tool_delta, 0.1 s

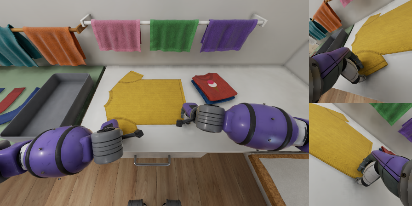R 144 473 273, 0 100 1, 0 -1 100, 21, tips 15 29 124, 21 65 125, 4 64 125, -12 65 122. L -154 473 191, 0 100 1, 51 1 -86, 21, tips 15 -28 124, 21 -64 126, 4 -64 125, -12 -65 122. Base. Head 0 52. Camera 1289, 0 78 62, 100 0 0

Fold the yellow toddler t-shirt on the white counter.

R500501503501500500492t500504500i500495500m500496500r500495500 L500499503499500500492t500496500i500506500m500505500r500505500 B500500500 E500500
